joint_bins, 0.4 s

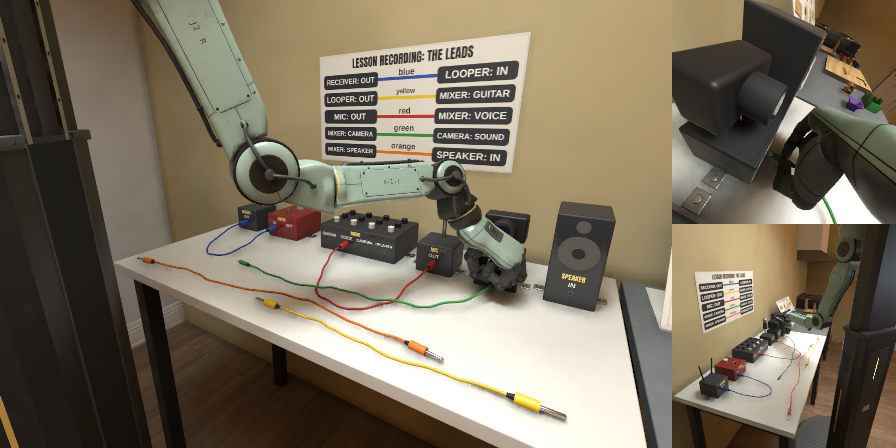R joints -8 14 75 -21 -62 64, 679 47 24, 11 23 -97, 71 -70 -9, 0, tips 22 44 128, 25 67 131, 8 54 76, -14 52 67. Torso joints 742. Base. Camera 217 -553 375, 19 94 -30, 98 -20 -1

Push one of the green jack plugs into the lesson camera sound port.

130 126 129 133 136 129 0 128 132 126 129 125 126 128 128 128 128 128 128 128 128 128 128
